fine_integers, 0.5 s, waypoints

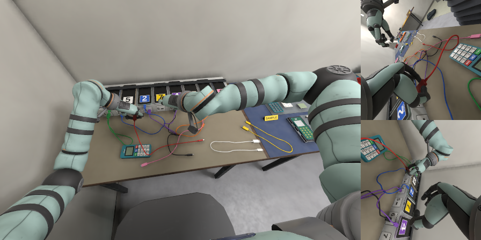R 497 -38 945, 56 -11 -82, 39 91 15, 18, tips 14 18 91, 14 61 91, 5 36 62. L 520 128 854, 16 -3 -99, 8 100 -2, 5, tips 15 -27 91, 15 -51 91, 6 -38 53. Base. Head -9 46. Camera 153 -12 1330, 57 -10 -82, -15 -99 2
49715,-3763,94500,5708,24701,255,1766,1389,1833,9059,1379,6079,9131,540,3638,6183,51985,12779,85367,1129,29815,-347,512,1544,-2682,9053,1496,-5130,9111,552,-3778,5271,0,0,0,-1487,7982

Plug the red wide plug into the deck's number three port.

49774,7938,88032,1248,23910,-51,1778,1392,1812,9060,1360,6083,9123,542,3639,6194,56035,13824,80002,64,30310,-252,0,1592,-3330,8810,1589,-4388,8723,552,-3781,5262,-1,-4,2,-1487,7979
